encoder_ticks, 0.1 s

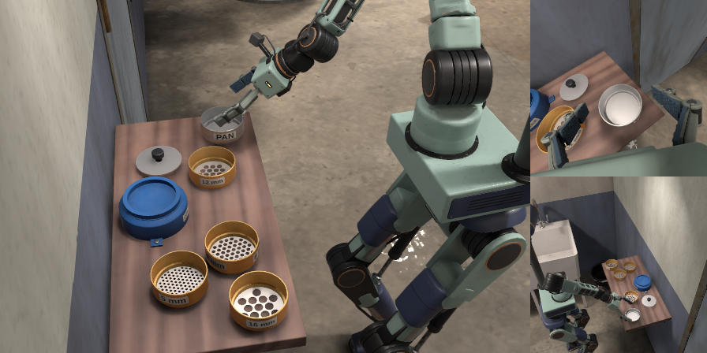R joints 101 42 65 143 -154 34 -60, 429 -293 933, 66 -34 -67, -46 -89 0, 129. Torso joints 349. Camera 628 863 1748, -18 -72 -67, -97 25 0
3195,2531,2787,3673,297,2440,1361,129,349

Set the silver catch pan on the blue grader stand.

3159,2601,2750,3664,272,2496,1343,129,348
